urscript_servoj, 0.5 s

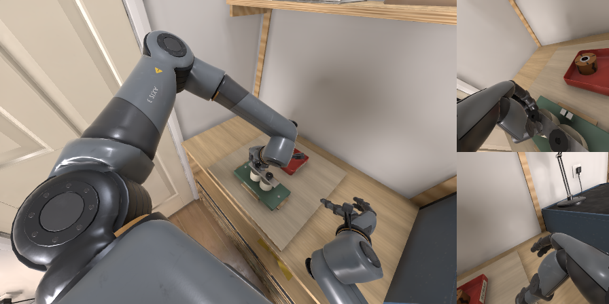R joints -3 40 -46 132 -34 -77 140, 491 -145 169, 70 41 -58, 50 -87 0, 85, tips 17 -4 124, 28 97 125, 6 97 124, -13 40 67. L joints 101 52 -111 105 -112 77 -54, 517 151 129, -1 1 -100, -68 -73 0, 19, tips 16 -28 123, 25 -65 125, 6 -63 124, -13 -42 57. Torso joints 675. Base. Camera 116 43 639, 57 37 -73, 55 -84 0
servoj([-0.0456, 0.7045, -0.7971, 2.3095, -0.5852, -1.3397, 2.4351]) # right
rq_move(31) # right
set_thumb([0.017, -0.004, 0.124]) # right
set_index([0.028, 0.097, 0.125]) # right
set_middle([0.006, 0.097, 0.124]) # right
set_ring([-0.013, 0.040, 0.067]) # right
servoj([1.7670, 0.9039, -1.9459, 1.8390, -1.9540, 1.3387, -0.9391]) # left
rq_move(203) # left
set_thumb([0.016, -0.028, 0.123]) # left
set_index([0.025, -0.065, 0.125]) # left
set_middle([0.006, -0.063, 0.124]) # left
set_ring([-0.013, -0.042, 0.057]) # left
set_torso([0.675])
set_base([0.000, 0.000, 0.0000])

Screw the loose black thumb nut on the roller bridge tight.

servoj([-0.0466, 0.7056, -0.7957, 2.3134, -0.5843, -1.3419, 2.4337]) # right
rq_move(30) # right
set_thumb([0.017, -0.004, 0.123]) # right
servoj([1.8872, 1.1986, -2.1713, 1.9971, -2.1231, 0.5382, -1.8849]) # left
rq_move(243) # left
set_thumb([0.020, -0.056, 0.112]) # left
set_index([0.024, -0.047, 0.119]) # left
set_middle([0.006, -0.050, 0.119]) # left
set_ring([-0.013, -0.041, 0.057]) # left
set_torso([0.674])
